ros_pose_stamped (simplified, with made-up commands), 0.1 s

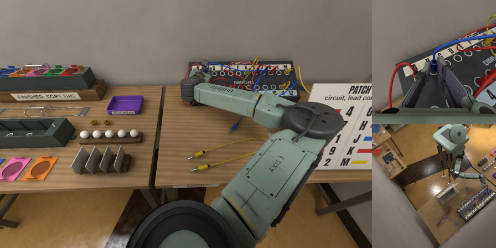R 915 -128 970, 90 -39 -17, -42 -87 -24, 15. Base. Head -2 47. Camera 234 -2 1313, 68 -2 -73, -3 -100 0
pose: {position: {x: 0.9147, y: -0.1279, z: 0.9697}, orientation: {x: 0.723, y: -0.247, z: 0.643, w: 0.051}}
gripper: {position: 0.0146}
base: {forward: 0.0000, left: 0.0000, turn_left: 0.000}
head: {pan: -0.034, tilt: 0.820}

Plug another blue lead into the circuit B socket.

pose: {position: {x: 0.9147, y: -0.1279, z: 0.9677}, orientation: {x: 0.730, y: -0.248, z: 0.634, w: 0.050}}
gripper: {position: 0.0000}
base: {forward: 0.0001, left: 0.0000, turn_left: 0.000}
